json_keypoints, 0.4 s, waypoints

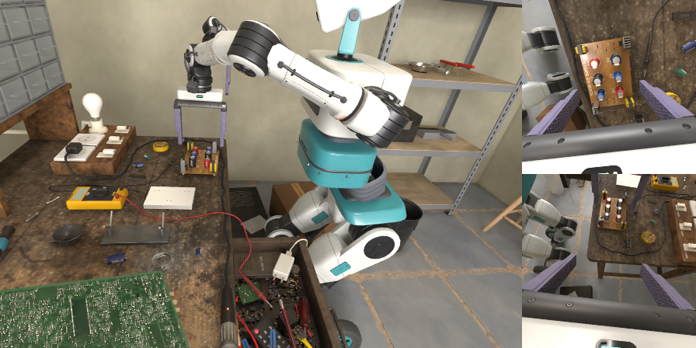R 454 -315 167, 2 62 -79, 100 -3 0, 128. L 461 -54 75, 0 0 -100, 100 -2 0, 120. Base. Camera 384 824 486, -12 -85 -51, -99 9 9
{"right": {"points": [451.7, -388.9, 261.7, 380.0, -312.7, 167.2, 527.8, -317.4, 167.0]}, "left": {"points": [460.8, -54.4, 194.7, 530.8, -56.1, 74.7, 390.8, -52.8, 74.7]}, "base": [0.0, 0.0, 0.000]}

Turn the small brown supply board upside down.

{"right": {"points": [451.4, -389.1, 261.6, 379.7, -312.9, 167.1, 527.6, -317.5, 166.9]}, "left": {"points": [459.9, -55.7, 137.2, 530.2, -56.5, 17.4, 390.3, -54.4, 17.1]}, "base": [-0.1, 0.0, 0.000]}
